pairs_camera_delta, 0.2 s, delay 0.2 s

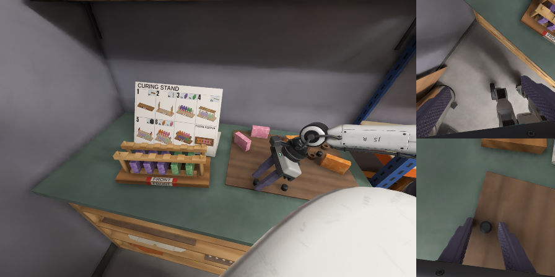R 185 161 595, -42 67 61, 10 -64 76, 46. L -415 21 175, 0 77 64, 81 -38 45, 128. Base. Head -36 40. Camera 533, 0 -77 -64

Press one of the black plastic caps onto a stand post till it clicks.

R: position x=+0 y=+0 z=+0 grip=-36 | L: position x=+0 y=+0 z=+0 | base forward=+0 left=+0 turn_left=+0.0
